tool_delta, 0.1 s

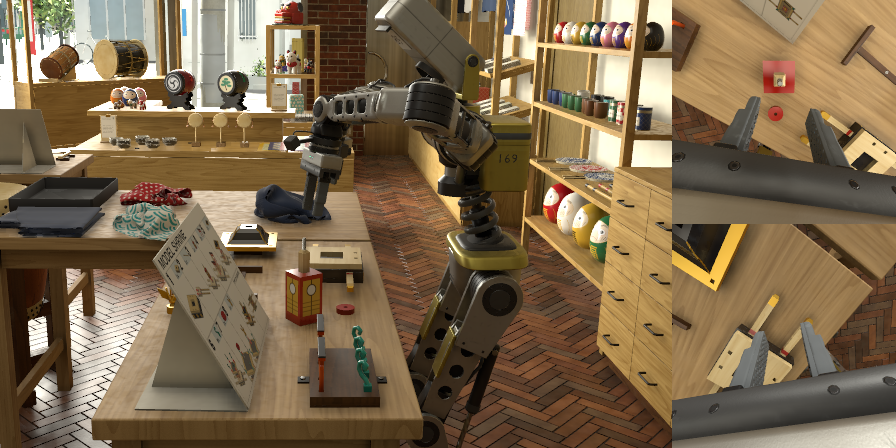R -15 429 2187, -12 99 10, 66 0 75, 36. L -44 388 1679, -17 98 -7, -39 -1 92, 50. Base. Camera 640, 0 24 97, 100 -2 0

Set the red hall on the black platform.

R527498460505505471500 L500496525504499480500 B500500500
